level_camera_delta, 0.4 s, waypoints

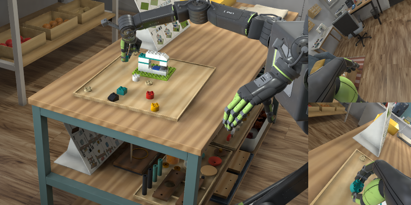R -87 858 1942, -13 99 4, 30 0 95, 25, tips 15 26 124, 23 66 125, 6 65 126, -10 40 60, -21 40 54. L 267 619 1040, 0 100 0, 98 0 19, 96, tips 15 12 123, 21 -106 124, 4 -106 125, -13 -107 122, -28 -104 102. Base. Camera 912, 2 49 87, 100 -4 0

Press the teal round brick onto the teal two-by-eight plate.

R548440476499482501485t501517495i499492498m500491497r500500499l500501498 L500500500500500500500 B500500500
